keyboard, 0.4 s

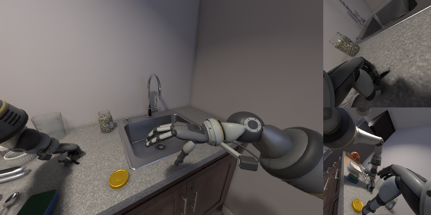R 5 202 218, -64 77 3, -77 -64 3, 81, tips 12 -9 104, 17 87 105, 3 87 106, -11 88 102, -24 86 87. L -395 397 371, -1 100 -3, -39 -3 -92, 0, tips 15 -29 90, 16 -47 91, 5 -36 59, -8 -34 53, -18 -33 48. Camera 395, 0 34 94, 100 0 0

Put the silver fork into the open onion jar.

L> a1 r5 l1 x1 middle 0 0 -3 ring 0 0 -1 little 0 0 -3
